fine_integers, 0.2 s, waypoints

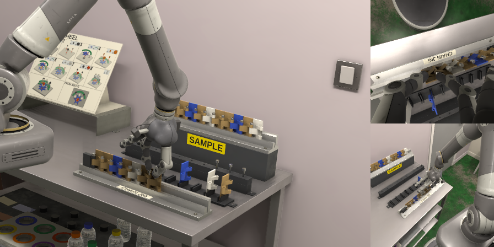R 503 -64 106, 3 22 -98, 8 97 22, 17, tips 0 -21 175, 30 125 157, 0 19 176, -30 125 157. Base. Camera -623 -1369 775, 66 69 -29, 74 -67 8
50331,-6450,10639,1312,31009,3393,1710,0,-2123,17540,3034,12505,15671,0,1917,17636,-3034,12488,15686,0,0,0

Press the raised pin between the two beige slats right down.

50276,-6465,9240,1321,31066,3249,1824,0,-2169,17555,3034,12501,15682,0,1978,17899,-3034,12487,15701,0,-1,-2
